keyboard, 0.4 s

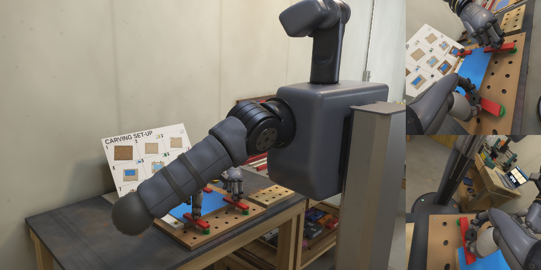R 127 573 1206, 0 100 0, 6 0 -100, 25, tips 13 25 124, 24 65 125, 6 65 124, -10 41 61, -21 40 54. L -22 573 1072, -1 100 -1, 0 -1 -100, 25, tips 16 -27 124, 24 -67 125, 6 -68 125, -10 -40 62, -21 -40 56. Base. Camera 628, 0 26 96, 100 0 0

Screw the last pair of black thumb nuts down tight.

R> e36 x15 thumb 1 0 0 ring 0 0 -2 little 0 0 -1 L> a1 r1 e37 x15 thumb -1 0 0 index 0 1 0 middle 0 1 -1 ring 0 0 -3 little 0 0 -3
